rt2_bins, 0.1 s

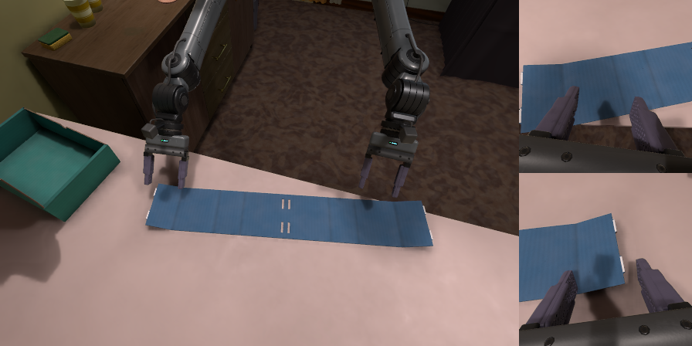R 519 -320 38, 73 -8 -68, 0 -99 12, 74. L 518 208 79, 68 -14 -72, -32 -94 -13, 64. Base. Camera 856 -46 641, -53 -5 -84, -8 100 0

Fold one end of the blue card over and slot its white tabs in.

0 128 128 128 129 127 128 54 137 106 127 123 130 107 85 128 128 128
